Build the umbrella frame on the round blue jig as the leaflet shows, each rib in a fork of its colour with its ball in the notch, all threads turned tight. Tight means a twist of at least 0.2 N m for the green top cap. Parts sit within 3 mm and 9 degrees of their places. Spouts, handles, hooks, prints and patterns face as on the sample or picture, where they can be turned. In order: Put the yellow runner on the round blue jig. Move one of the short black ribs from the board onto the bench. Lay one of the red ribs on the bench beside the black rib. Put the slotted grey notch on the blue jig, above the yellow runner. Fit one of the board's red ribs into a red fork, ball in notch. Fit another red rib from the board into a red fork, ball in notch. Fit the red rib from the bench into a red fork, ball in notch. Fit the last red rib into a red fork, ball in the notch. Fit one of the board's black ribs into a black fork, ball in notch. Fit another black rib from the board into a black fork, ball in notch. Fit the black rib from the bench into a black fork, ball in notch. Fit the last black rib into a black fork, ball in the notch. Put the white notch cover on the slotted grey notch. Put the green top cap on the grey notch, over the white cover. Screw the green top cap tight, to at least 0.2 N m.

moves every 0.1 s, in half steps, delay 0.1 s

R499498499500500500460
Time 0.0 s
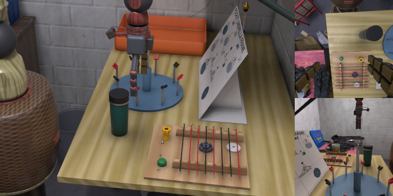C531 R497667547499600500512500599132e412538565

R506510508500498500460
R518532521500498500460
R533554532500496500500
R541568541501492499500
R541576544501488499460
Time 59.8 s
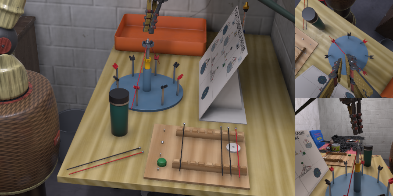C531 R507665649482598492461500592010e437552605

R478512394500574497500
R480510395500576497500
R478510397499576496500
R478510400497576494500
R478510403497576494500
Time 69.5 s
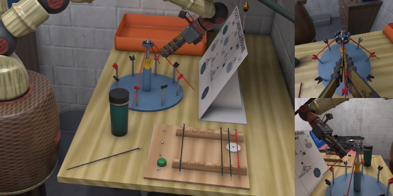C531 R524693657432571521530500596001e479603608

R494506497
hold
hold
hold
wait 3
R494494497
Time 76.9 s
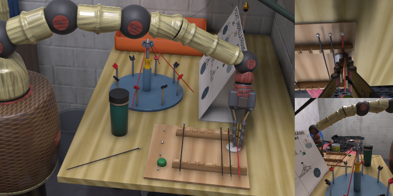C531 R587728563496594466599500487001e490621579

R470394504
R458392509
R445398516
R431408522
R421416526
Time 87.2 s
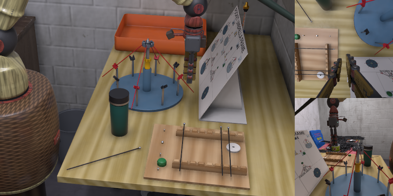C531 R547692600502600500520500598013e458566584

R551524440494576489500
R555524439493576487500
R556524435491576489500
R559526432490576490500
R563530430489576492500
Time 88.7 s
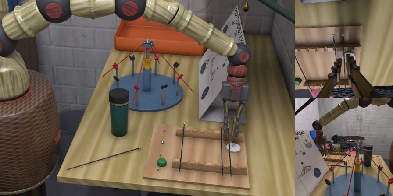C531 R580725566496597474599501487013e487611578

R497510494
R496524490
R496528490
R497522494
R497510497
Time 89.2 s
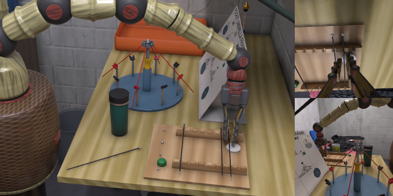C531 R580730565496597474599501488013e488614578

hold
R496494499500502497500
R496496499500502497487
R497496500500500500500
R499496499
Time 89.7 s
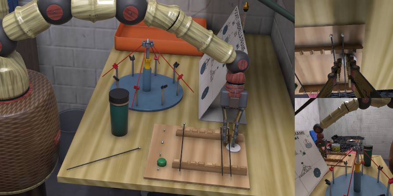C531 R580731565497597474599500487013e488614578

hold
hold
hold
hold
hold
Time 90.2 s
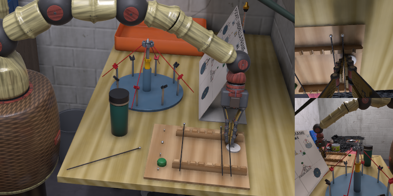C531 R580731565497597474599500487002e488615578

hold
hold
hold
hold
R494468500
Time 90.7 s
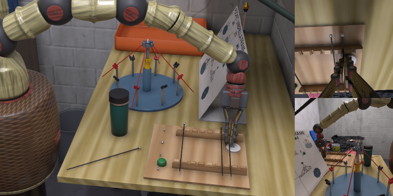C531 R580731565497597474599500487001e488615578

R490442504503498500500
R477420523507494499500
R456422541513490499500
R442430561518486499500
R434444572524482501500
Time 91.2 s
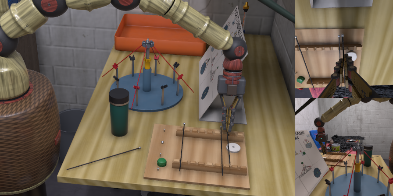C531 R574716572500598480600499493001e479594579

R434454578527480501500
R434454578528480503500
R434456581530478504500
R434456584531478506500
R434456584531476506500
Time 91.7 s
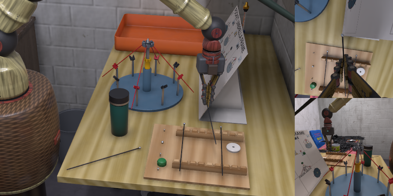C531 R557704593500600504599499512001e466576581

R434456584531476508500
R434456584531478508500
R435456585530478510500
R432460585527478510500
R430464585524480510500
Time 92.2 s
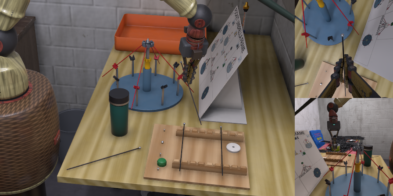C531 R540693616491595529595500532001e458567583

R428474587523482508500
R427482585520484508500
R430496580517488508500
R437504570513490507500
R451510553509492506500
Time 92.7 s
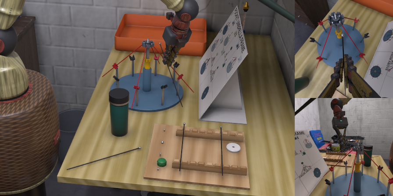C531 R522689638480589542590500544001e452564589

R465508536506496503500
R480504517
hold
hold
hold
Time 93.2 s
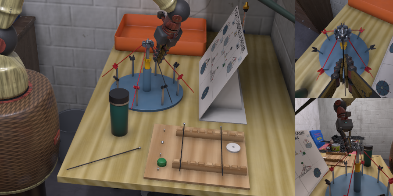C531 R516691644477587544588500547001e452565591

R496502501
R494508503
R494512503
R496514501
R497514500
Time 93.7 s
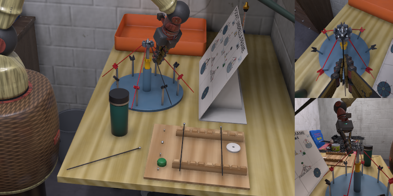C531 R515693645477587544588500547001e453566592

R497512500
R499506499
hold
hold
R496496499
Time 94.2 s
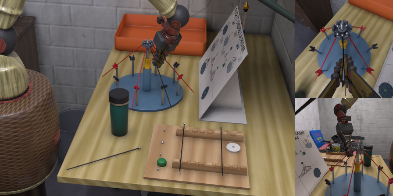C531 R515696645477587544588500547001e454567592

hold
R497496497500500500510
R499496499
hold
hold
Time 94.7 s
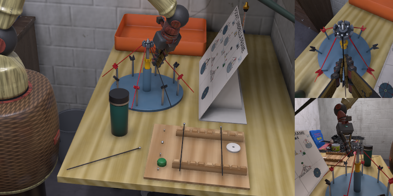C531 R515696645477587544588500547001e454567592

hold
hold
hold
hold
R497492497
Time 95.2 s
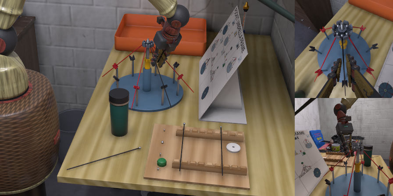C531 R515696645477587544588500547016e454567592

R500472492
R504450482500502500497
R513444456493506496500
R517458429484510493500
R522490415477514489500
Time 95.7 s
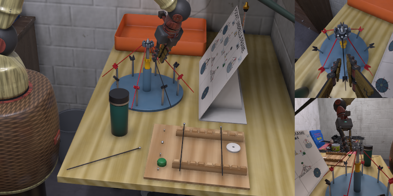C531 R518687639480589542590500544015e449561588

R524520414472518489500
R522532418469520489500
R522530424467518487500
R519528429466518489500
R517528432465520490500
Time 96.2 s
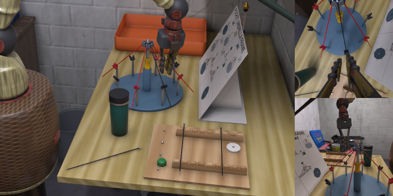C531 R524693618494598520596500529013e447559586

R518528433466520492500
R518528433466520492500
R518530433466520494500
R520532435466518494500
R521538433465518496500
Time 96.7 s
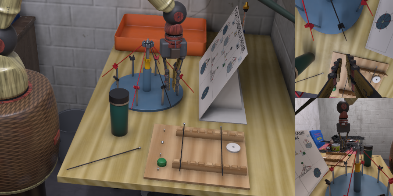C531 R529701600501599490599500511013e452564589

R520542432465520499500
R521550431465520499500
R522556429465518499500
R521562431469516500500
R520562432475514500500
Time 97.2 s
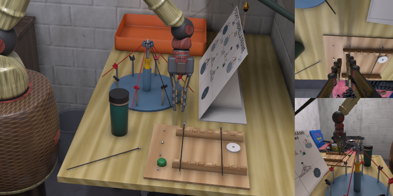C531 R536714582497592460600501494013e465579592

R515552445482510499500
R510538462489506500500
R501518482
R497504494
hold
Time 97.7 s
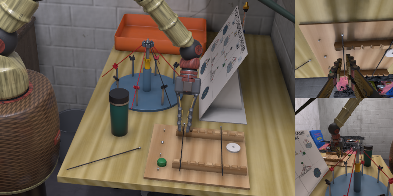C531 R539725572493587451599501487013e471589591

R499496499
hold
hold
R500498497
hold
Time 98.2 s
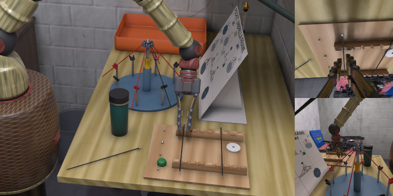C531 R539725572493587450599500487013e471589591

R499498499
hold
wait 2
R496512493
R496526490
R494530492
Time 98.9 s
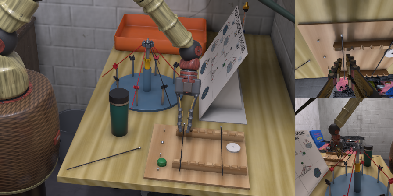C531 R539727572493587450599500487013e472591591

R496522496
R497510497
hold
hold
R496498499500500500487
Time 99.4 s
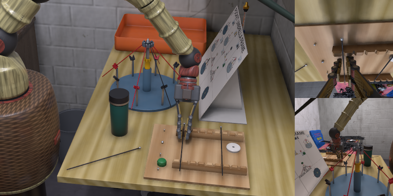C531 R539732571493587450599500487013e473593591

hold
hold
hold
hold
hold
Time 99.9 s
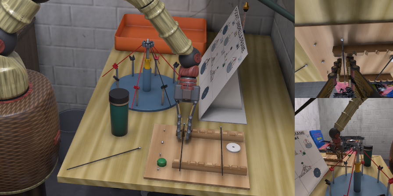C531 R539732571493587450599500487008e473594591

hold
hold
hold
hold
hold
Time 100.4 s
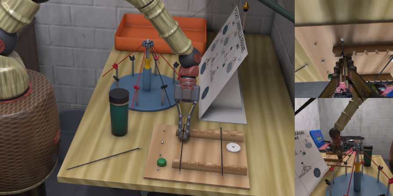C531 R539732571493587450599500487002e473594591

hold
hold
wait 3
R496494499
hold
hold
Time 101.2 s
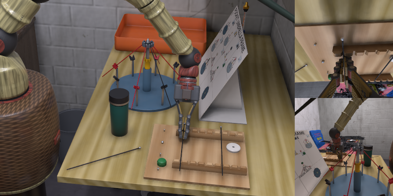C531 R539732571493587450599500487001e473593591

hold
R499470499501498499500
R499442504501492499500
R493414518500474500500
R482408535499456501500
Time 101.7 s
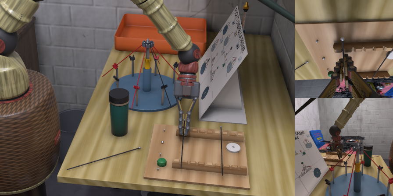C531 R539724572496587451600500492001e468585591

R472414551499444499500
R463428557500438500500
R461438560499436501500
R465442561499436501500
R469446565501436501500
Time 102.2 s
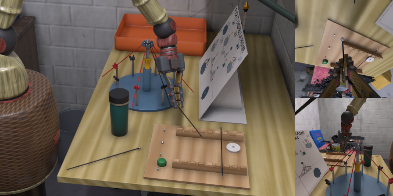C531 R531704587524586455589500546001e446564595

R475446568501434501500
R479448575501434501500
R483448582501436501500
R493448589501436504500
R499452592501438507500
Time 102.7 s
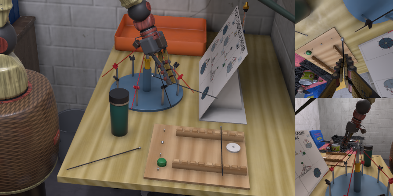C531 R525691607544587477547500588001e429552594

R506464585504446513500
R507474575504454518500
R510478569506458523500
R510478572504460527500
R510480575502460530500
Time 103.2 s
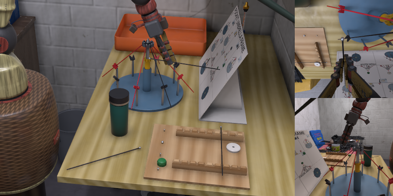C531 R527683629536593498502501600001e433547596

R509480585497458534500
R506482596495456540500
R499488606492456545500
R491500609487458547500
R482520600485470544500
